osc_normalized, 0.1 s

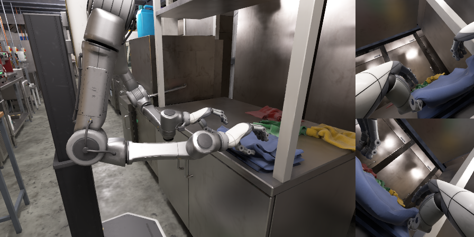R 487 -399 952, 76 -18 -63, 64 4 77, 43, tips 14 21 134, 25 80 136, 6 80 136, -11 81 131. L 487 -196 950, 71 -31 -64, -64 10 -76, 44, tips 14 -21 134, 25 -80 135, 7 -81 135, -12 -81 131. Base. Camera -52 -858 1280, 42 85 -32, 89 -45 -2

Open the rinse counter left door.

[-0.037, 0.012, 0.038, 0.000, 0.000, 0.000, 0.17, 0.000, 0.000, 0.000, 0.000, 0.000, 0.000, 0.000, 0.000, 0.000, 0.000, 0.000, 0.000, -0.035, 0.013, 0.035, 0.000, 0.000, 0.000, 0.15, 0.000, 0.000, 0.000, 0.000, 0.000, 0.000, 0.000, 0.000, 0.000, 0.000, 0.000, 0.000, 0.000, 0.000, 0.000]
